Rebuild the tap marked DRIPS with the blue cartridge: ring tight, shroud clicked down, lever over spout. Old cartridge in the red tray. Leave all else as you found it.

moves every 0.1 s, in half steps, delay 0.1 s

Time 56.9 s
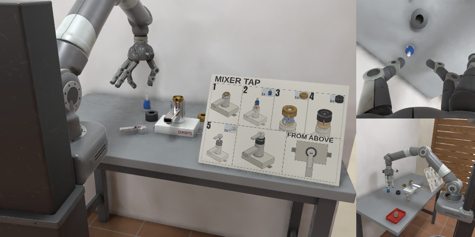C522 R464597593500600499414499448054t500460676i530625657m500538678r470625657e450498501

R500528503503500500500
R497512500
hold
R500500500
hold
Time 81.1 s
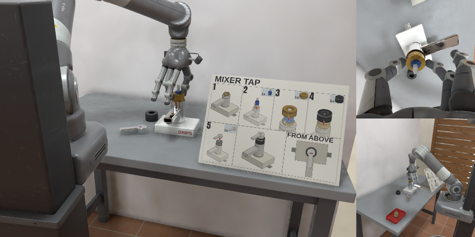C522 R502590540500600500444500417048t500463676i530594676m500535678r470600674e417493499

R500500500500390500500t500495500i500517491m500504500r500518488
R500498500500390500500i500516490r500516488
R499498499501390501500i500515489
R500498500501390501500i500512491r500506495
R500500500500392500500i500508493
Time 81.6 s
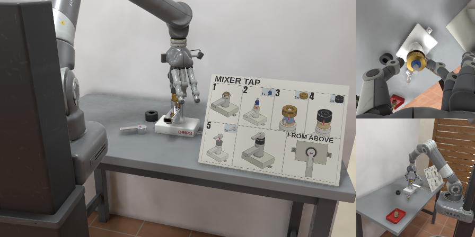C522 R503590540500600500553500415059t500458676i530621660m500540678r470619662e430480487

R500500500500392500500
R500500500500392500500i500502498r500503497
R500498500500390500500i500504496r500502498
R500498500500390500500
R499500499500392500500r500504497
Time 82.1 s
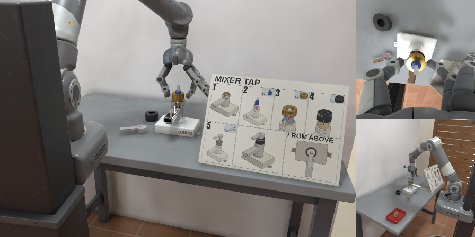C522 R503590540500600500600500494059t500458676i530622660m500540678r470622660e437476481

R501500499501392501500
R500500500499392501500r500502498
R500500500500392500500
R500500500500394500500
R501500499500394500500
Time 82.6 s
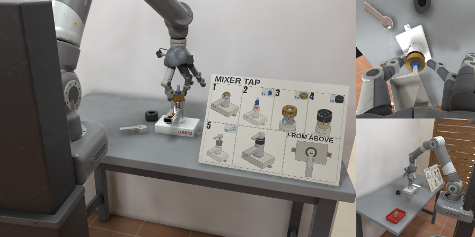C522 R502590540500600500556500583059t500458676i530622660m500540678r470625657e444474475

R500500500500396500500
R500500500500396500500
R500500500500396500500
R500500500499398501500
R500500500499396501500e514500491
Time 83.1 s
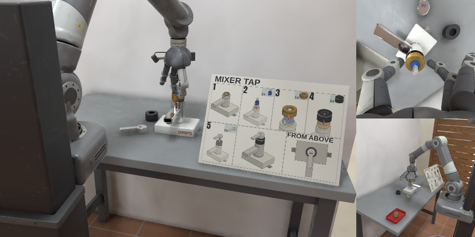C522 R503590540500600500460500592059t500458676i530622660m500540678r470625657e450473471

R500500500500396500500
R500500500500424500500
R500500500500468500500
R500500500
hold
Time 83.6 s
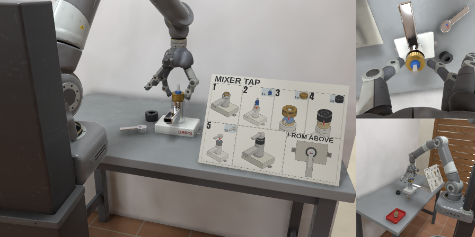C522 R503590540500600500413500549059t500458676i530622660m500540678r470625657e454473469

Rt500501500i500503497
R500500500500502500500t500509500m500491500
R500500500500504500500t500512500m500489500
R500500500500506500500m500489500
R500500500500506500500t500508498i500502498m500488497r500497502
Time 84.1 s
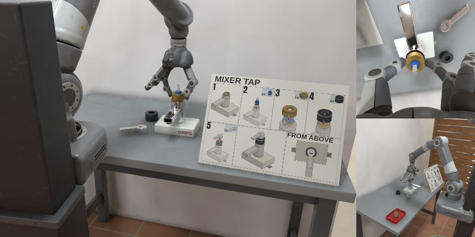C522 R503590540500600500414500551046t500464676i530621660m500533678r470625657e453473469

R499500499500514500500t500522492i500499501m500467487r500493506
R499502499500528500500t500535485i500496503m500450474r500493506
R500502500500554500500t500536484i500493505m500449472r500492506
R497500500500584500500t500538483i500492506m500446471r500492506
R497500500500602500500t500538484i500492506r500492506
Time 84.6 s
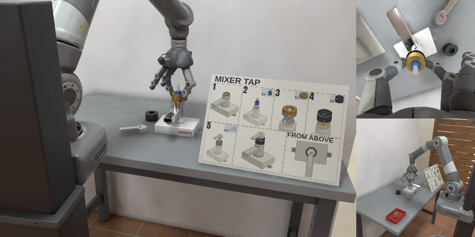C522 R503590540500600500435500576041t500467675i530615665m500531677r470616664e452473470

R497500500500606500500i500492505r500492505
R499500501500604500500i500493504r500492505
R499500501500606500500r500492505
R499500501500606500500i500494503r500492505
R499500501500604500500i500493504r500492504
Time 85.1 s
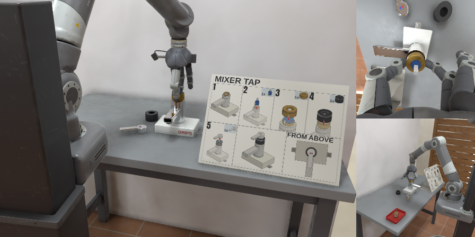C522 R503590540500600500530500595041t500467675i530605671m500531677r470605672e447473473

R499500501500606500500
R499500501500606500500i500495502e471508522
R499500501500606500500r500496501
R499500501500604500500
R499500501500604500500i500498501
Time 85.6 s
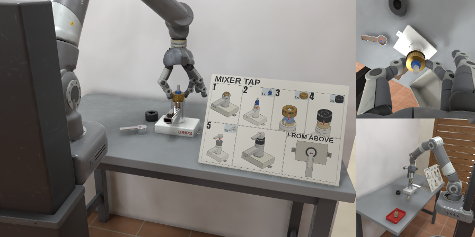C522 R503591540500600500597500526041t500467675i530597675m500531677r470596675e440475478

R499500501500606500500
R499500501500606500500
R499500501500604500500
R499500501500604500500
R499500501500606500500
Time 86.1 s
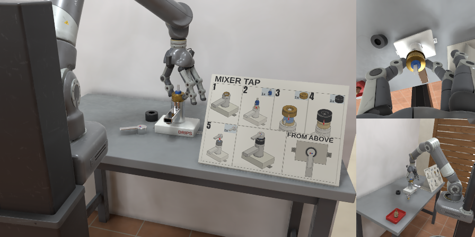C522 R503591540500600500574500432041t500467675i530595676m500532677r470594676e433478484

R500500500500606500500
R500500500500606500500
R500500500500606500500e462534539
R500500500500604500500
R500500500500604500500
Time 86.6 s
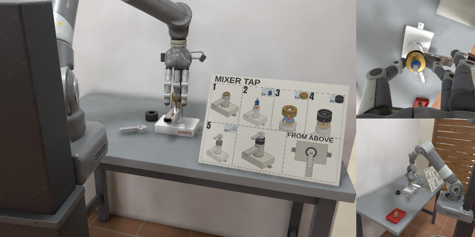C522 R503591540500600500481500402041t500467675i530595676m500531677r470594676e423485493

R500500500500604500500
R500500500500578500500
R500500500500534500500
hold
hold
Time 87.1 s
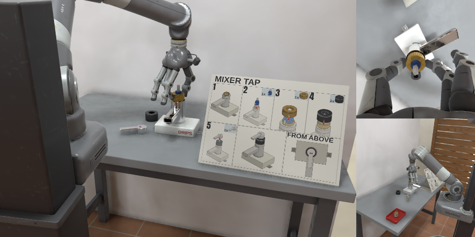C522 R503591540500600500425500434041t500467675i530595676m500531677r470594676e416494500

R499498499500502500500t500527490m500459483
R499498499500504500500t500508498m500487497
R499498499500500500500t500499500m500501500
R500498500500486500500t500498500m500502500
R500500500500448500500t500498500m500503500
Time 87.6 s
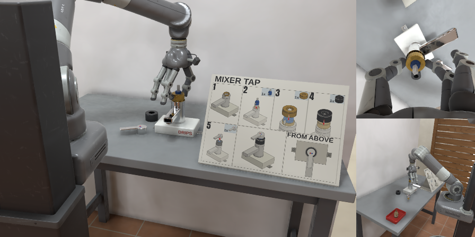C522 R503591540500600500425500433045t500465675i530595676m500533677r470594676e416494500

R500500500500410500500t500497500i500502499m500504500r500502499
R499498499501394499500t500494500i500515492m500506500r500516492
R500498500501390499500t500494500i500519489m500505500r500520489
R500498500500390500500i500519488
R500500500500392500500i500516489r500516489
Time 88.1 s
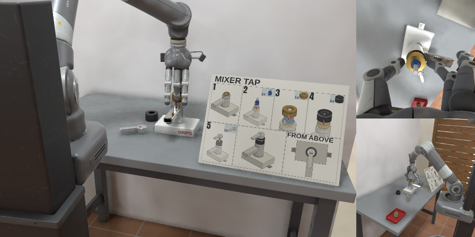C522 R502590540500600500505500400057t500459675i530609669m500539678r470609668e423485493

R500500500500392500500i500512491r500511492
R500498500500390500500r500509493
R500498500500390500500i500504497r500505496
R500500500500390500500
R500500500500392500500
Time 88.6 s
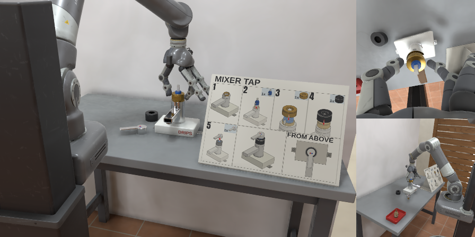C522 R503590540501600500593500464059t500458675i530623658m500540678r470625657e435477482

R500500500499392501500i500502498
R501500499499392501500
R500500500500392500500
R499500499501390501500
R499498499500390500500
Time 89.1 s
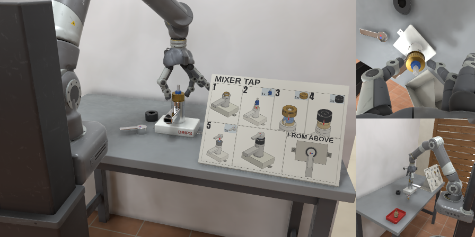C522 R502591540500600500584500554059t500458675i530623659m500540678r470625657e442475478

R501500499500394500500
R500500500500396500500
R500500500500396500500
R500500500500396500500
R500500500500396500500
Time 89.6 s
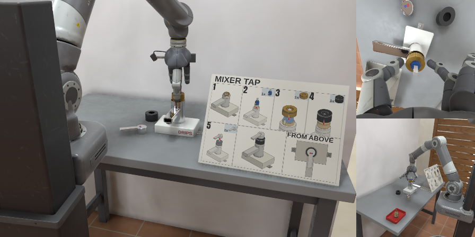C522 R502590540500600500498500600059t500458675i530623659m500540678r470625657e448473473

R500500500500396500500
R501500499499396501500
R500500500500398500500e513502493
R500500500500424500500
R500500500500466500500
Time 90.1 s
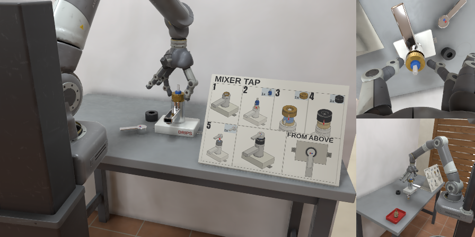C522 R503591540500600500416500554059t500458675i530623659m500540678r470625657e453473469

hold
R500500500
hold
hold
R500500500500504500500t500504501i500502498m500496501
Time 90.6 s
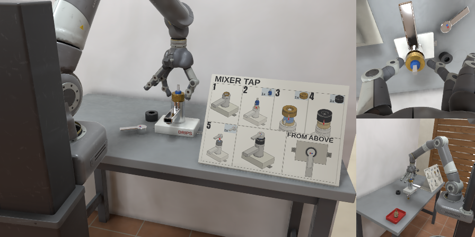C522 R503590540500600500412500548059t500458675i530623659m500540678r470625657e454473469

R500500500500506500500t500511501m500489501
R500500500500506500500t500511500m500489500
R500500500500508500500t500504499i500502498m500494499
R500502500500520500500t500515495i500499500m500477492r500497503
R499502501500532500500t500529489i500496503m500457480r500494505
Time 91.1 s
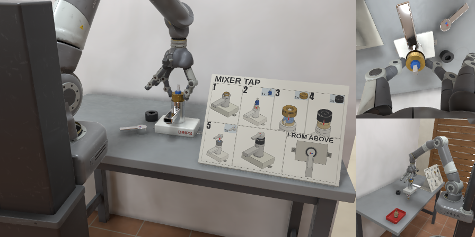C522 R503590540500600500416500554046t500464676i530622660m500533678r470625657e453473469

R500500500500534500500t500538484i500494505m500447471r500491508
R500500500500534500500i500494505m500448472r500492506
R499500499500532500500t500538484i500495503m500447472r500492506
R497498500500532500500i500496503r500492506
R499498501500532500500i500496502r500492505
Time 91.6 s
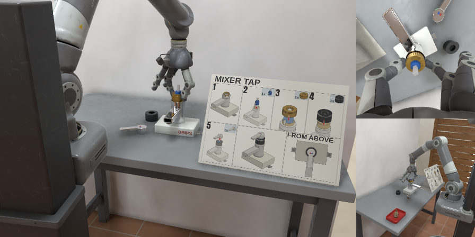C522 R503591540500600500437500578041t500466675i530611668m500531677r470614666e452473470

R499498501500536500500i500494504r500492505
R497498500500560500500i500496502
R497500500500584500500i500495503r500493504
R497500500500594500500
R497498500500598500500i500495502r500495503
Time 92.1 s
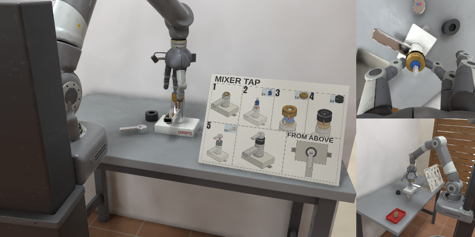C522 R503591540500600500489500599041t500466675i530605672m500531677r470603673e449473472

R497498500500598500500
R499500501500596500500i500497501r500498501
R499500501499598501500i500495502
R499498501499598501500
R499498501500596500500
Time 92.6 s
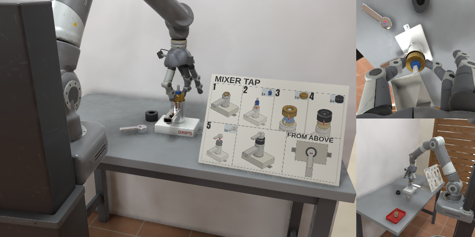C522 R503591540500600500574500568041t500466675i530598675m500531677r470599675e444474476

R497500500500598500500
R499500501500598500500i500498501r500499500e471510522
R499498501500596500500
R499498501500596500500
R499500501500594500500r500497501
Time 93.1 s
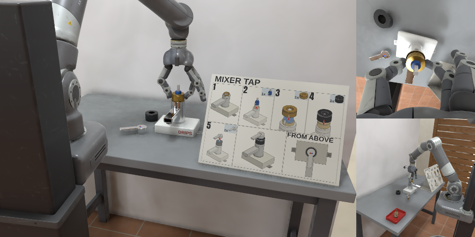C522 R503591540500600500598500482041t500467675i530595676m500531677r470597675e437476481

R499498501500576500500
R499498501500558500500
R499500501500550500500
R499498501500546500500
R499498501501546501500
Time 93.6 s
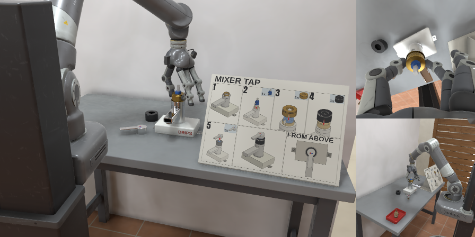C522 R503591540500600500568499427041t500467675i530594676m500531677r470595676e432479485

R499498501501548501500
R499498501500548500500
R499498501500546500500
R500498500500548500500
R500498500500548500500
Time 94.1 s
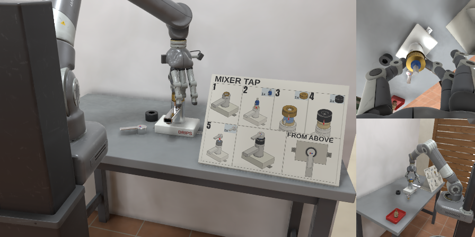C522 R503591540500600500529500404041t500467675i530594676m500531677r470595676e428482489

R499498501500548500500
R500498500501546501500
R500500500500500500500
hold
hold
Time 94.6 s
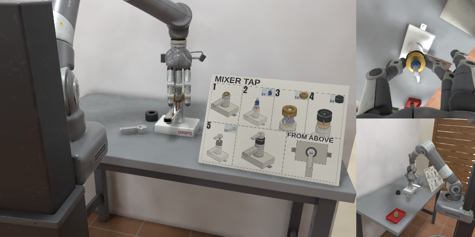C522 R503591540500600499507499400041t500467675i530594676m500531677r470595676e425484492

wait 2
Rt500535486m500448473
Rt500517495m500472491
Rt500499500m500500501
Rt500498500m500501500
Rt500497500m500502500
Rt500497500m500503500
Rt500491500i500510495m500508500r500510495
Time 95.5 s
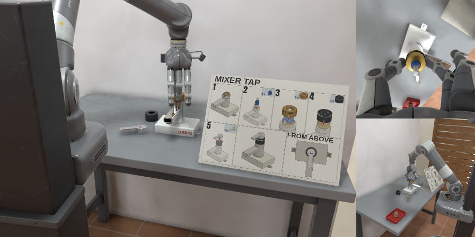C522 R502591540500600499507499400047t500464675i530594676m500534678r470595676e425484491

Rt500485501i500517491m500516500r500517491
Rt500487501i500517491m500513500r500520488
Ri500516489m500508500r500516489
Ri500514489r500514490
R500498500i500512491r500510492
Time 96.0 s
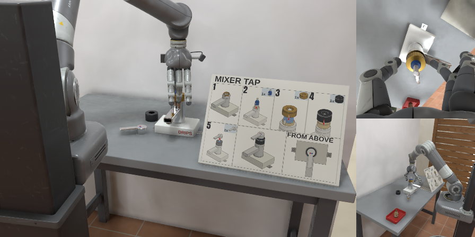C522 R502591540500600499507499400075t500450676i530614665m500548678r470616664e425484491

hold
Ri500504497r500503497
R500498500
R500486500
R500470500
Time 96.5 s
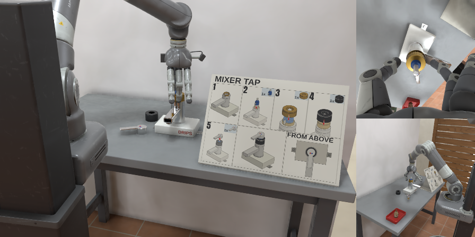C522 R502590540500600499507499400076t500450676i530625657m500548678r470624657e425484491

R500454500
R500442500
R493430507500486500500
R480422517500462500500
R468444530499436501500
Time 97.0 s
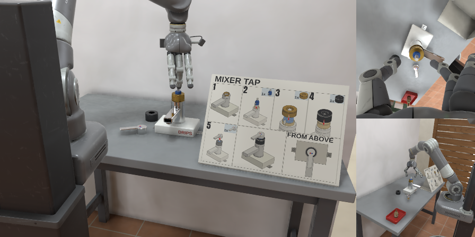C522 R501575541501600500516500401076t500450676i530625657m500548678r470624657e425479486

R458482543499414501500
R454510550500402500500
R450518549500400500500
R448522547500400500500
R451530550500400500500
